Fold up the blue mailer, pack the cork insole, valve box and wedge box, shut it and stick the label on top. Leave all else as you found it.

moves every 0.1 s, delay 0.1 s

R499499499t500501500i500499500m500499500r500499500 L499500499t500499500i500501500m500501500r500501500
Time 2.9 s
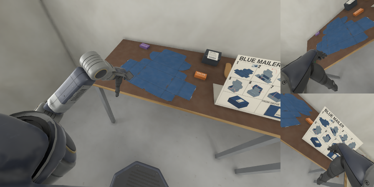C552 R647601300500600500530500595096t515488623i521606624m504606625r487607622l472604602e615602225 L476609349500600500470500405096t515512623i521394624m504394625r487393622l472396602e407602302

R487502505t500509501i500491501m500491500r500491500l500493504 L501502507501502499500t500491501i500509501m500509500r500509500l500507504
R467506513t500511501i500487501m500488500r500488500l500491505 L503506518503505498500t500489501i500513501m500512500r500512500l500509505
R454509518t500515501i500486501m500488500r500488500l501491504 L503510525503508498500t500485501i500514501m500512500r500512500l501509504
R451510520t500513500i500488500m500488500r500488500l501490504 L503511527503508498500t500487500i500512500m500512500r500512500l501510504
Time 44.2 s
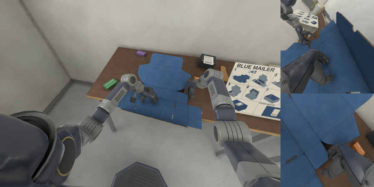C552 R582658368494595468487531594047t514516624i520579626m504578626r487578622l473580609e579602284 L514661360502600510400502505043t515481623i521425625m504423626r488422622l472420609e444623298

R498492490499497504500
R497493489500497504500
R493493486506500505500i501497499
R489493482512503506500i501496499e502536464
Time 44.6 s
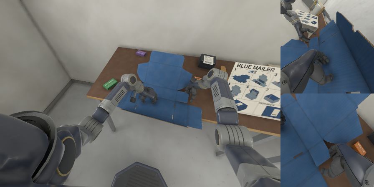C552 R581655365490595469483529594047t514516624i520580626m504578626r487578622l473580609e580604282 L514661360502600509400502505043t515481623i521425625m504423626r488422622l472420609e444623298

R485493481514505505500i502496499
R480493486513506504500
R476493493511505503500
R473495498510504502500i500498501
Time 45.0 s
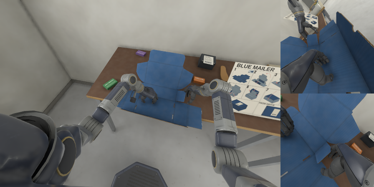C552 R572651359481598492491506599046t515516624i522576625m504578626r487578622l473580609e576621264 L514661360502600510400502505043t515481623i521425625m504423626r488422622l472420609e444623299

R472498503508502501500i500499501
R472501506507500499500
R474507509506497497500
R475513510505494495500i500501500
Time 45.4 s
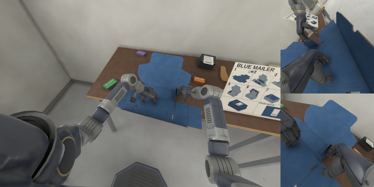C552 R562651361482598502492496600045t515516624i521575625m504578626r487578622l473580609e572625261 L514661360502600510400502505043t515481624i521425625m504423626r488422622l472420609e444623299

R480517511504491494500i500502500
R485516510504489493500
R498494504503484493500i500503500
R510469497502479492500
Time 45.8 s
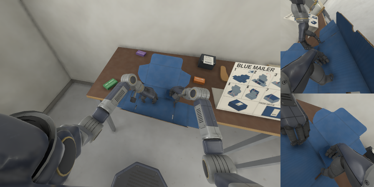C552 R555655365491599506472492596045t515516624i521576625m504578626r487578622l473580609e571624262 L514661360502600510400502505043t515481623i521424625m504423626r488422622l472420609e444623299

R513458495501477490500
R509460496501477489500
R503466498501476488500
R498474499502476487500
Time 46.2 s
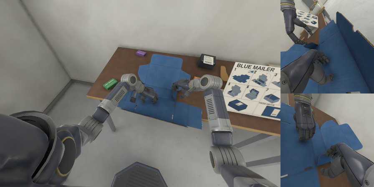C552 R559640363504600508444496583046t515516624i521578625m504578626r487578622l473580609e576619268 L514661360502600510400502505043t515481624i521425625m504423626r488422622l472420609e444623299

R497483498502477487500
R498491496502477487500i500499500
R502498493503476488500
R506503491503477490500
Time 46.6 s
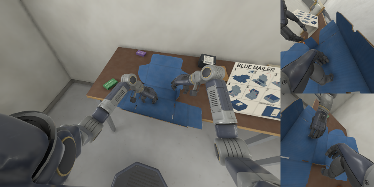C552 R560634361521596517416509553046t515516624i521577625m504578626r487578622l473580609e581613273 L514661360502600510400502505043t515481624i521424625m504423626r488422622l472420609e444623299

R505504494501486494500
hold
hold
R499500500
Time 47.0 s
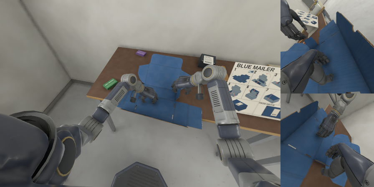C552 R561634360524595521410513542046t515516624i521577625m504578626r487578622l473580609e582613273 L514661360502600510400502505043t515481624i521425625m504423626r488422622l472420609e444623299

hold
R500502501500500500500t500504500i500496500m500495500r500496500l500496500
R501508503499497497500t500505500i500495500r500495500l500495500
R501516506498494494500i500495500m500495500r500495500l500495500
R501519507497494493500t500504500i500495500m500494500r500495500l500495500e501493507
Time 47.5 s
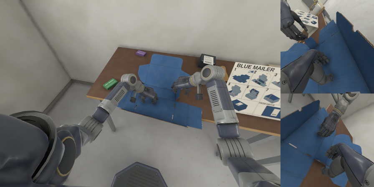C552 R561637361526594521410516540038t515520624i521573625m504573626r487574622l473576609e582612273 L514661360502600510400502505043t515481624i521425625m504423626r488422622l472420609e444623299

R501520507497494493500t500504500i500495500m500495500r500495500l500495500
R501520507498494492500t500504500i500495500m500494500r500495500l500495500
R499520507498495492500t500504500i500495500m500494500r500495500l500495500
R498512505498497495500t500504500i500495500m500494500r500495500l500495500
